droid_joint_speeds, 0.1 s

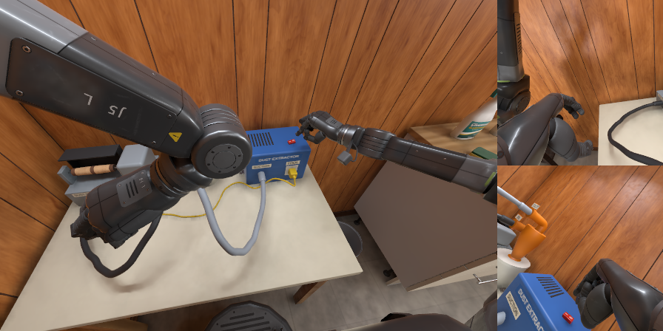R joints 74 71 -88 100 20 7 61, 561 -264 1078, 56 40 -72, 59 42 69, 0, tips 21 44 81, 18 46 124, 6 43 74, -10 40 66, -22 39 60. L joints 142 4 -122 122 -44 106 23, 260 162 1175, 15 38 -91, 41 -86 -30, 50, tips 15 -14 124, 24 -79 125, 6 -80 125, -10 -40 66, -22 -39 60. Torso joints 371. Base. Head -9 46. Camera 72 -15 1464, 68 -11 -72, -16 -99 0

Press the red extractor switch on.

[-0.62, 0.48, 0.82, 0.80, 0.10, -0.38, -0.08, 0.99, 0.000, 0.000, 0.000, 0.000, 0.000, 0.000, 0.000, 0.000, 0.000, 0.000, 0.000, 0.000, 0.000, 0.000, 0.000, 0.00, 0.00, 0.00, 0.00, 0.00, 0.00, 0.00, 0.48, 0.000, 0.000, 0.000, 0.000, 0.000, 0.000, 0.000, 0.000, 0.000, 0.000, 0.000, 0.000, 0.000, 0.000, 0.000, 0.000, 0.000, 0.000, 0.00, 0.00, 0.00]
